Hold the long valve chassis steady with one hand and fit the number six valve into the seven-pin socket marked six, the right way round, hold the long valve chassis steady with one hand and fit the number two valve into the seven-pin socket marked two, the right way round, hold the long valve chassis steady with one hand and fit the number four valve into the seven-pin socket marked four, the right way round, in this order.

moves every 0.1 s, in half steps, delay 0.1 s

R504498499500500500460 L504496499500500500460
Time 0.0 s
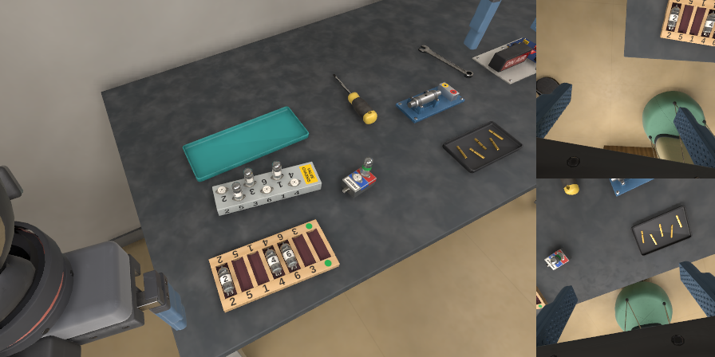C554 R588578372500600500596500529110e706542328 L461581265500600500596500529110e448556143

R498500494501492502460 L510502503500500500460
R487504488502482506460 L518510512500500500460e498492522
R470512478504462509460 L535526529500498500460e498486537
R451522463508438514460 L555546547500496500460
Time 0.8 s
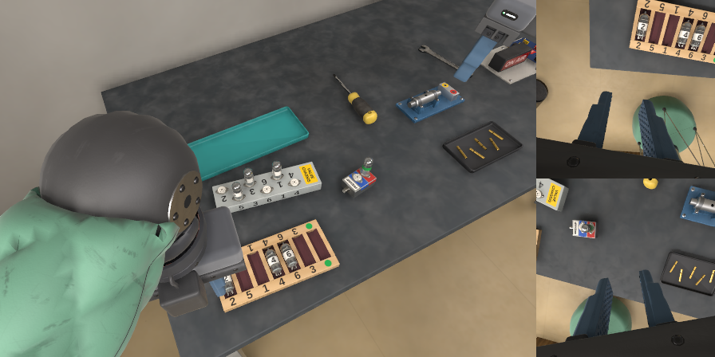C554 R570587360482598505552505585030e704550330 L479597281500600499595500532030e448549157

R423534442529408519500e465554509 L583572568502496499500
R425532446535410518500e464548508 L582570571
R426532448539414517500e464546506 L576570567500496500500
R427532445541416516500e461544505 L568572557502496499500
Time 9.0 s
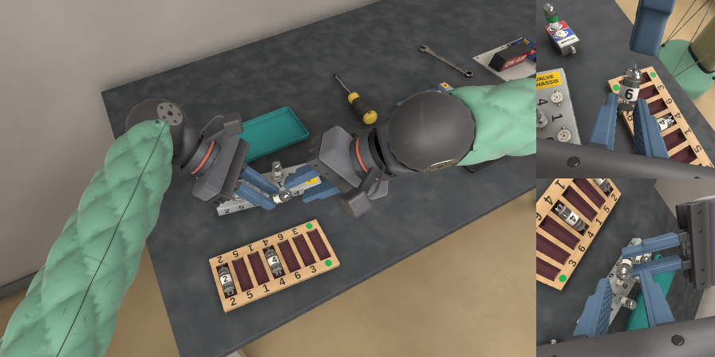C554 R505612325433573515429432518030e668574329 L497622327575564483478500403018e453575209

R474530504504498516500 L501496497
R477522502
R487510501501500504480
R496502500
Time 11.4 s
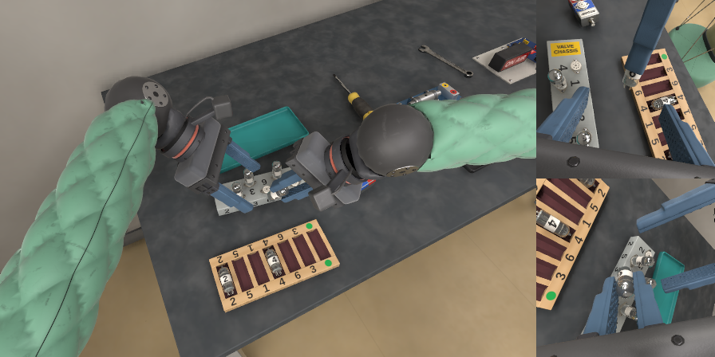C554 R498619329437577514431437536017e661581328 L486619332561578491493495400076e454570209

R491496532460552460500 L442502538502458555500e509466518
R491496532464556458500 L454514531503464546500e509478518
R494494533468558457500 L469524521504472531500e507494519
R495494530475556458500 L487530511503484518500e507506517
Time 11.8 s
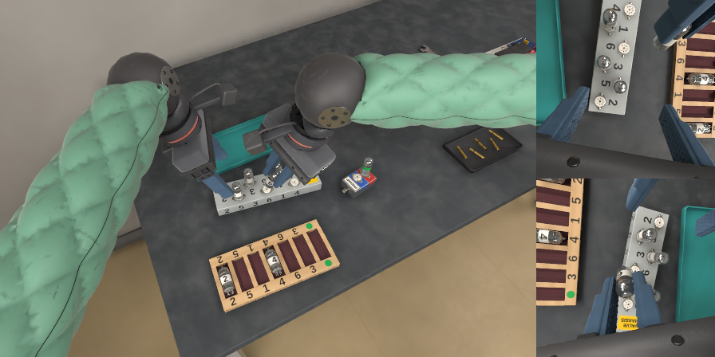C554 R496619337469595507441475577017e642573321 L474621340531595505522498403076e454562209

R494494528482554460500 L497524503
R496492523489542468500 L504512499
R501492513494526479500 L504502499
R506494504498514490500
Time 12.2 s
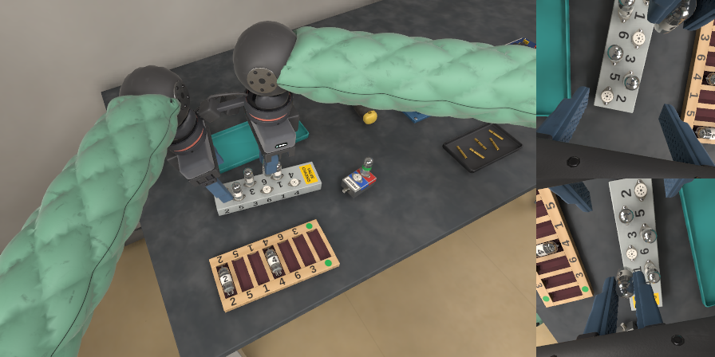C554 R494618342495600500466498594017e621568309 L473626341525596507527500404076e454562209

hold
hold
hold
R494504502500498500500 L499506503
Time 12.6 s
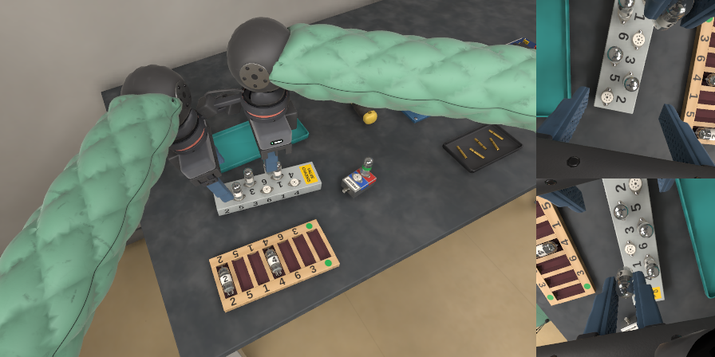C554 R495618343500600500472500596017e617567307 L473626341525596507527500404076e454562209

R490514508501498497500 L494520507
R492532507502498499500 L495544509
R495542504 L500564504e509528529
R501532502 L505568502499500503500
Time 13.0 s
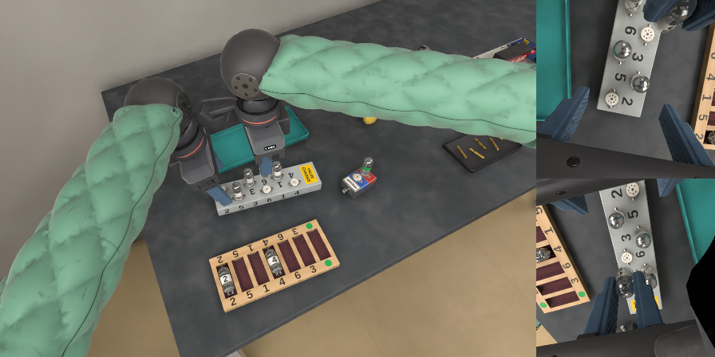C554 R492624345501600500471500596017e614569304 L472634342525596507527500404076e455565211

R504514499 L507554502
R506504498 L508536499
L506520498502500499478
L504506499
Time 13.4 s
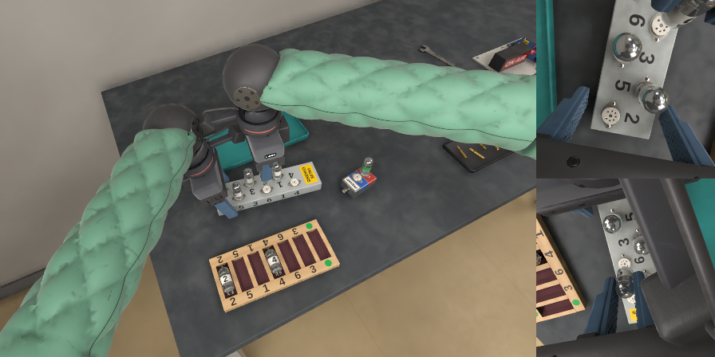C554 R492628345500600500471500596017e614572304 L473646343525597507527500404076e455569213

L504500499
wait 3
R503496497
hold
hold
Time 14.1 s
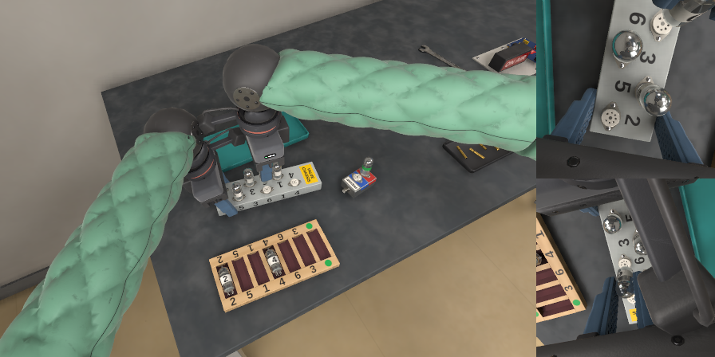C554 R492628345500600500471500596017e613573304 L473647343525597507527500404060e455570213

hold
R506504498
R506514498500504500500
R506522498500506500500e474520478
R506524498500504500500e475520480
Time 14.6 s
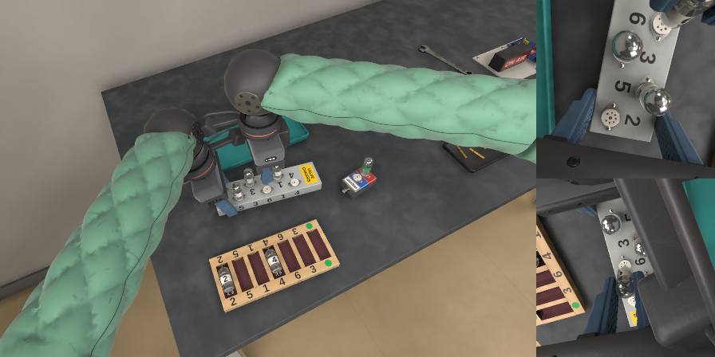C554 R492630345500600500473500596017e614574304 L473647343525597507527500404060e455570213

R506518498
R506512498
R503506497500494500500
R504506499500490500500
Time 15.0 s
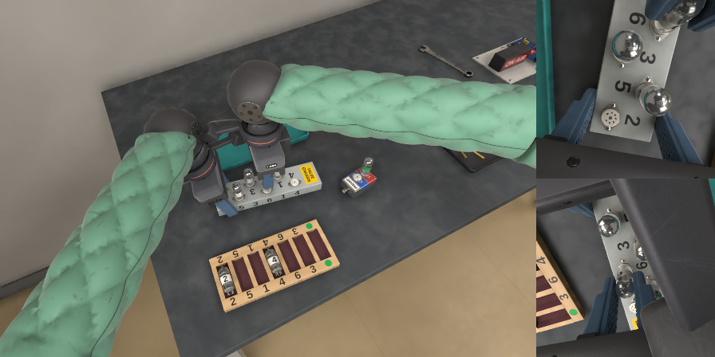C554 R493634345500600500473500596017e614575305 L473647343525597507527500404060e455569213

R504506499500490500500
R504504499501492502500
hold
R504504499500498500500
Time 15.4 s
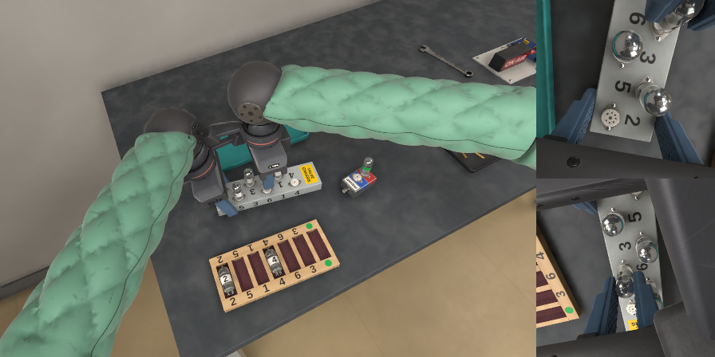C554 R493634345500600500467500594017e614576305 L473647343525597507527500404060e455569213

hold
hold
R504512499
R504520499500502500500
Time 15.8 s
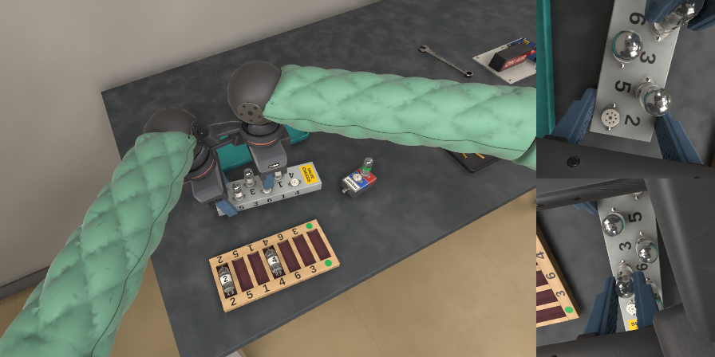C554 R493634345500600500467500594017e614576304 L473647343525597507527500404060e455570213

R504528499500506500500
R504534499500506500500
R504534499
hold
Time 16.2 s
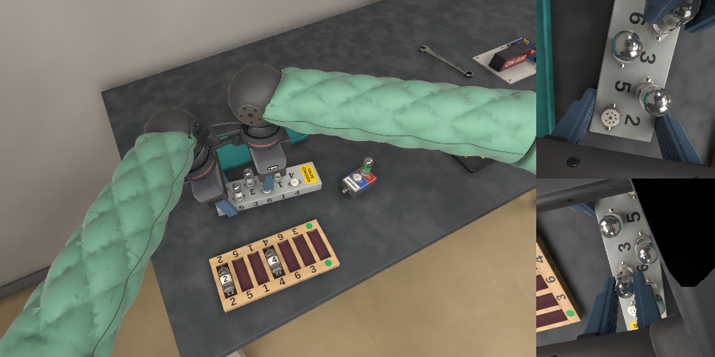C554 R493636345500600500470500596018e613577304 L473647343525597507527500404060e455570214

hold
R504516499
R504508499
R504500499
R504494499
R504492499
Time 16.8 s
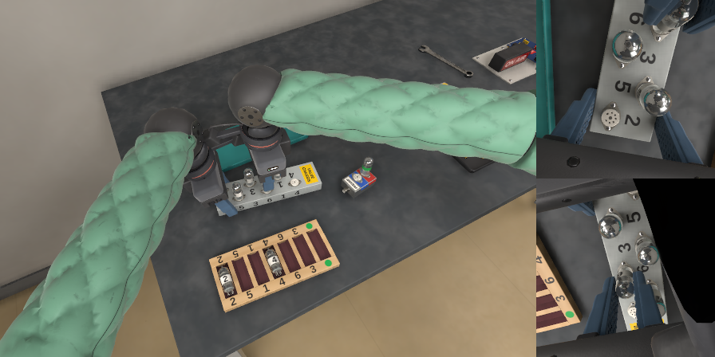C554 R493636345500600500470500595017e613577304 L473647343525597507527500404060e455570213

hold
L504498499500500500500
hold
R505494496
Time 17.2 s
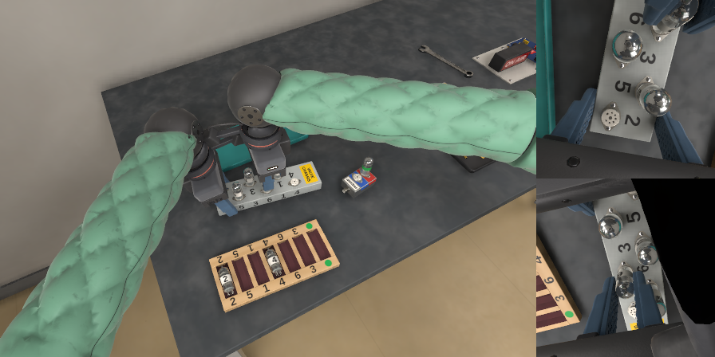C554 R492636345500600500470500595017e614577304 L473646343525597507527500404060e455569213

hold
hold
hold
R505494496500500500513 L502498499500500500516
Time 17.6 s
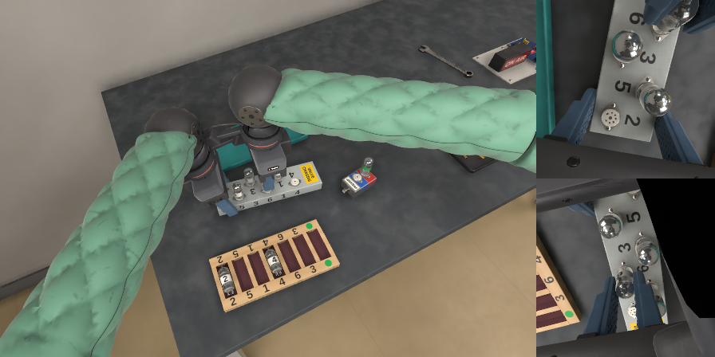C554 R493636345500600500470500595017e614577305 L473646343525597507527500404060e455569213

hold
hold
R504496499
L501494497
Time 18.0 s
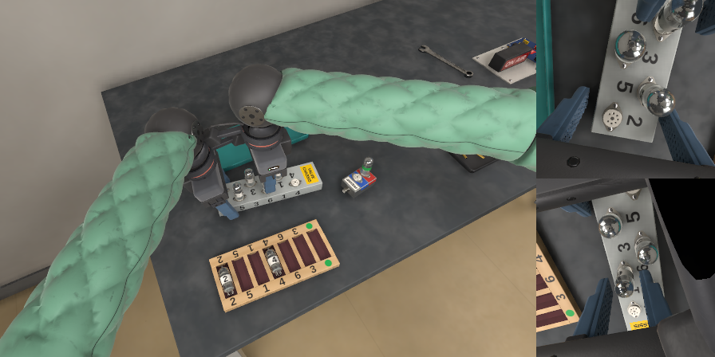C554 R493635345500600500470500596030e615577305 L473647343525597507527500404076e455570213

R501488497 L501486497
R501472497 L501474497
R503452497501498502500 L499452492498494501500
R505438496500496504500 L500430483496486501500
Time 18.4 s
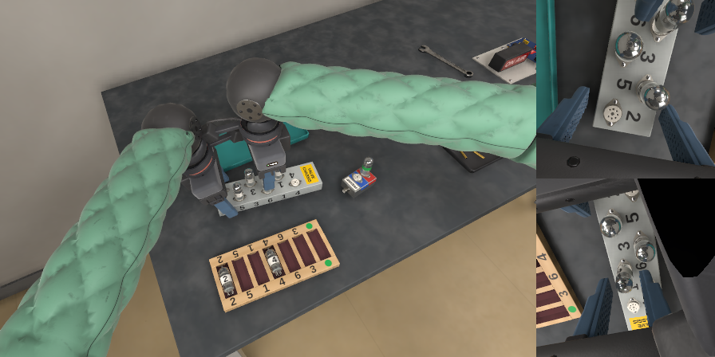C554 R492632345500600500470500595030e614576305 L473643343525597507528500404076e455569213

R505436490495486515500 L502432463491466504500e495474483
R507444484491474525500 L504448438485444506500e490470463
R510458481491464536500e553520537 L507464424481426507500e486480454
R510472477491458542500e563540540 L509480419481418507460e486486448
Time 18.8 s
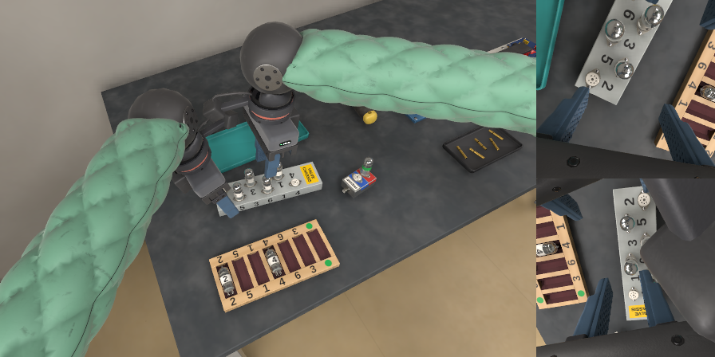C554 R493619343487599495457499590030e622572310 L473631333519598507557494418076e453562204

R510476477493454548500e567558538 L509488413482412509460
R509478475497454553500e569572533 L510488410482410509460
R511474472500454556500 L511488408485406510480
R512472471504456559500 L513490407487406511500
